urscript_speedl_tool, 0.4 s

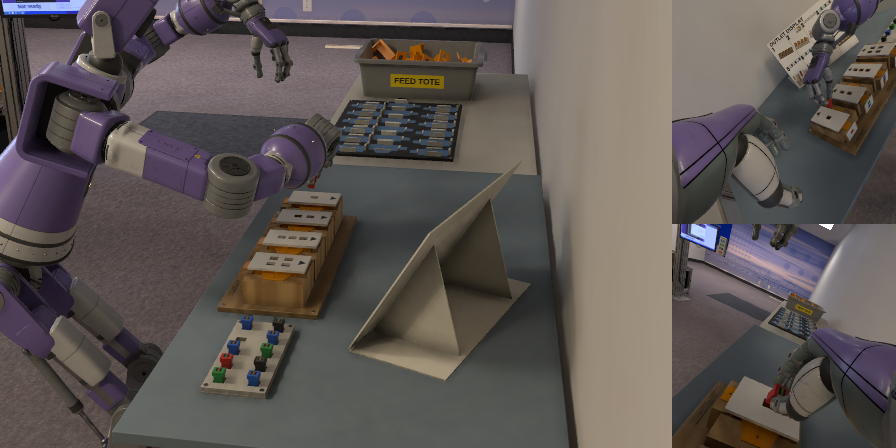R -54 701 1930, -14 93 33, 21 -29 93, 12, tips 15 33 124, 23 59 126, 6 61 125, -10 42 56. L -164 526 2179, 0 100 0, -81 0 59, 48, tips 15 -15 125, 24 -78 125, 6 -79 125, -10 -40 67. Base. Camera 843, 0 39 92, 100 0 0

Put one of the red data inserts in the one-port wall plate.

speedl(in_tool([-0.014, 0.021, 0.065, 0.00, 0.01, -0.01]), a=5) # right
rq_move(255) # right
set_thumb([0.000, 0.000, 0.000]) # right
set_index([0.000, 0.000, 0.000]) # right
set_middle([0.000, 0.000, 0.000]) # right
set_ring([0.000, 0.000, 0.000]) # right
speedl(in_tool([0.000, 0.000, 0.000, 0.00, 0.00, 0.00]), a=5) # left
rq_move(126) # left
set_thumb([0.000, 0.000, 0.000]) # left
set_index([0.000, 0.000, 0.000]) # left
set_middle([0.000, 0.000, 0.000]) # left
set_ring([0.000, 0.000, 0.000]) # left
set_base([0.000, 0.000, 0.000])
